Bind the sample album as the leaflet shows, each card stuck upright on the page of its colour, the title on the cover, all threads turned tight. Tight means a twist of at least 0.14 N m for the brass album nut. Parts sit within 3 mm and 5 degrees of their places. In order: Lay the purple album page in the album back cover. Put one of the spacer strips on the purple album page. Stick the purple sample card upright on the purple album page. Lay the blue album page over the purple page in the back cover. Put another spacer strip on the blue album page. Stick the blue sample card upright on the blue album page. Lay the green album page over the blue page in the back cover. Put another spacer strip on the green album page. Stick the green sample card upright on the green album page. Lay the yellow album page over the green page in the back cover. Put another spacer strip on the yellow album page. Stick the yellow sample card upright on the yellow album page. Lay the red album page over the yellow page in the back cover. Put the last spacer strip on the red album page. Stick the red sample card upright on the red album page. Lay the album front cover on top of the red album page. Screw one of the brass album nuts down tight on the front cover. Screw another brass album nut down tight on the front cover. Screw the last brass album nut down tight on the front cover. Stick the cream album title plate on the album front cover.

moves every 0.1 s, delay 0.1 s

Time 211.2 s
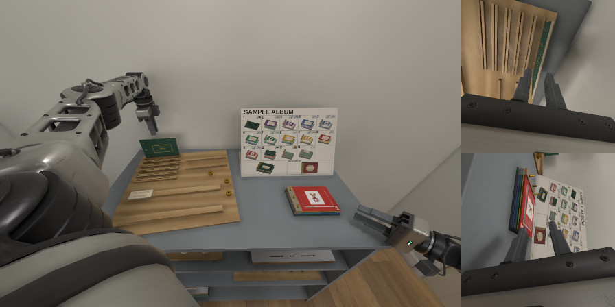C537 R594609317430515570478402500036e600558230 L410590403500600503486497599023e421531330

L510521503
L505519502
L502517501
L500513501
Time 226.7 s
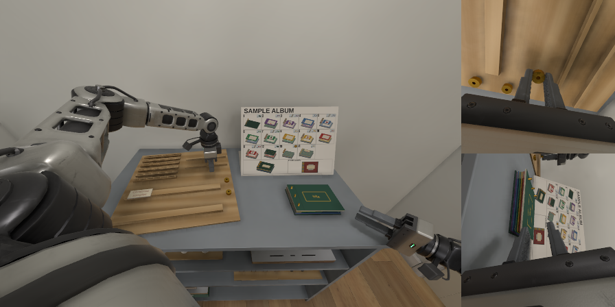C537 R593607315430513571481402500000e603556226 L479610370500600500474500597021e424529331

R480502510495500498500 L549482476500471500500
R472503514493501497500 L551488474500469500500
R467503517491501496500 L553493473500469500500
R465503517491501496500 L553497473500469500500e542493508
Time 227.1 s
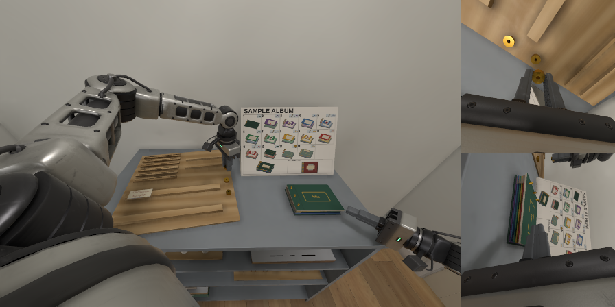C537 R584608320431521570478403507000e604551228 L497604361499600501440499580021e436526335

R464503518491501496500 L554499473500469500500e546494506
R464503517491501496500 L554499474500469499500e546496503
R465503517491501496500 L553504473500469499500e546499500
R467503516492501497500 L552508474500469499500
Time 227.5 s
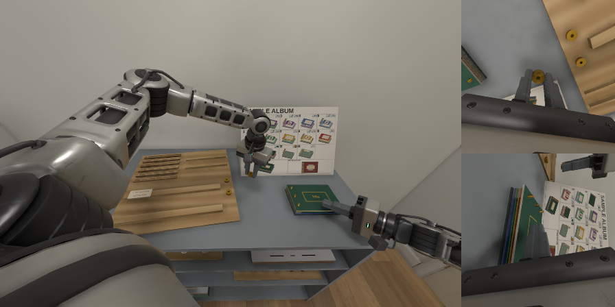C537 R568609327434534567473406520000e601546235 L520604349499600500411499546021e456524336

R472502514493500497500 L549512476500470500500
R478501511494500498500 L544515478500473500500
R485501507496500498500 L533512484501480499500
R491501504 L521508490501487499500
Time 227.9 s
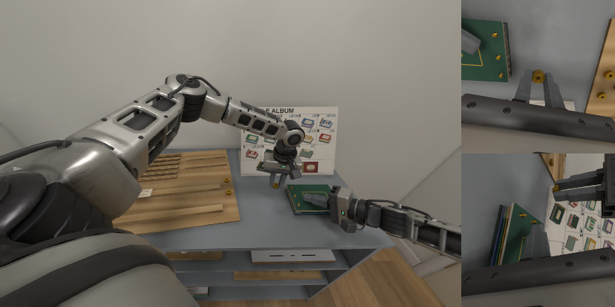C537 R557610333436543564469410530000e597542241 L540609339499600500400499507021e475528333

R496500502 L509503495500494499500
R498500501499500500500
hold
R500499500500500500500 L500500501500500500500
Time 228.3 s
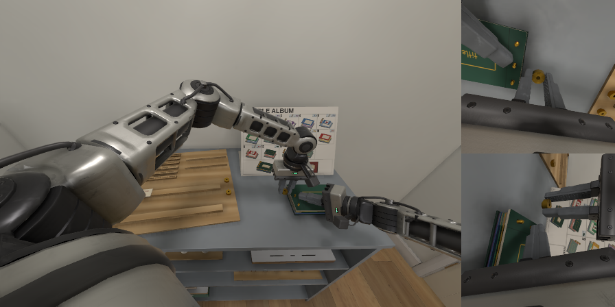C537 R556610334436544563469410531000e596542242 L543610337500600500400500499021e476529333

hold
hold
L500500500500496500500
L501500501500492500500e504498499
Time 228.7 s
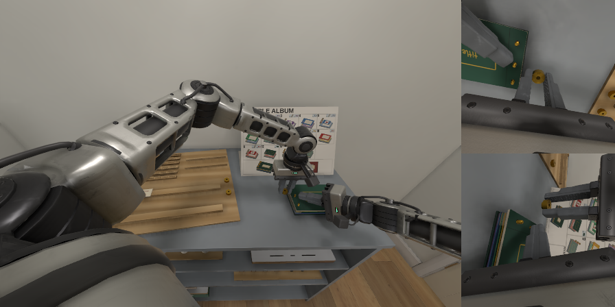C537 R556610333436544563469410531000e596542242 L544610337500600500400500499021e477529333

L504500503500485500500
L506500505500478500500
L506501506500473500500
L506501506501472500500
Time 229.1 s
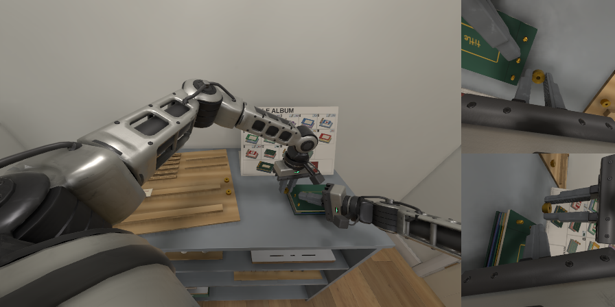C537 R556610333436544563469410531000e596542242 L546611339500600500405500468021e479529332

L507501506501472500500e509498496
L507501505500471500500
L507500506500471500500
L506500506500471500500
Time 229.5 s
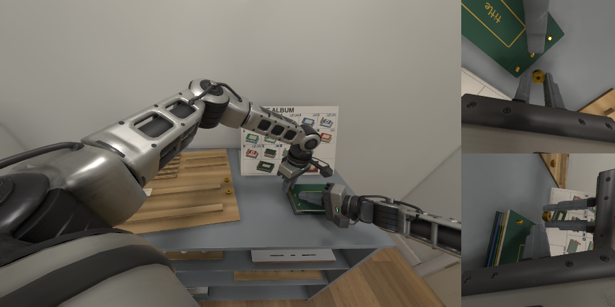C537 R556609333436544563469410531000e596541242 L548610341500600500423500436021e482528330

L506501506500472500500
L507501506501472500500
L507501505501471500500e508501496
L507501505500471499500e509499496
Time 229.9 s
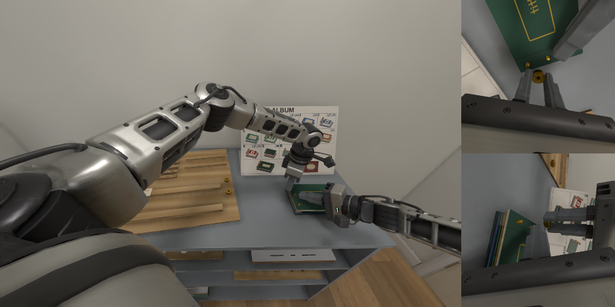C537 R556610333436544563469410531000e596542242 L551611344499600500461500408021e486530329

L506501506500472499500
L506501506501474500500
L504502504500482500500
L502503501500492500500
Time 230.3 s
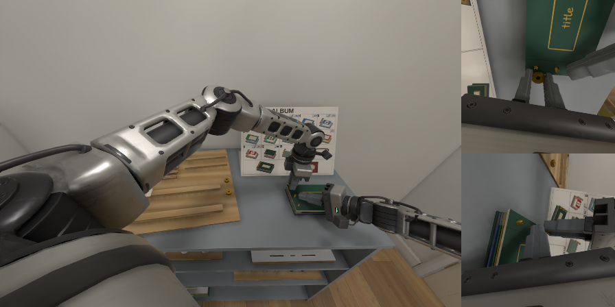C537 R556610333436544563469410531000e596542242 L554612346500600500496500400021e489531327

R500500500
L500501500
L500501500500500500500
hold
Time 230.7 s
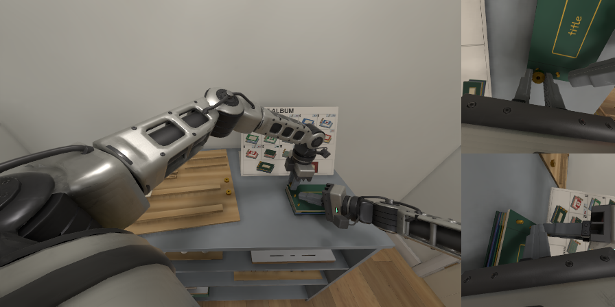C537 R556610334436544563469410531000e596542242 L554613346500600500498500400021e489532327

L500500500
L500500500
L500501500500499500500
L500502500
L500503500
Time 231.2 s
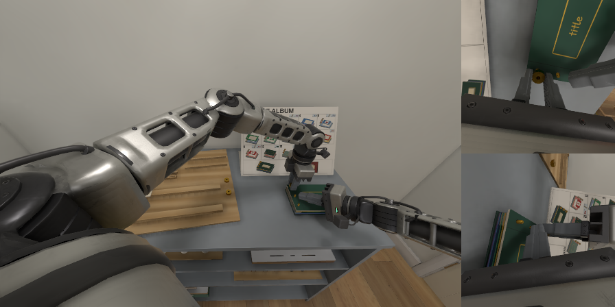C537 R556610334436544563469410531000e596542242 L554613346500600500499500400021e489532327

L500503500
L500505500
L500506500
L500500500
hold
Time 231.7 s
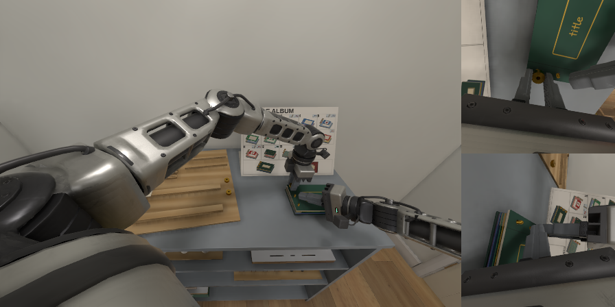C537 R556610334436544563469410531000e596542242 L554614346500600500499500400020e489532327

hold
L500500500
hold
hold
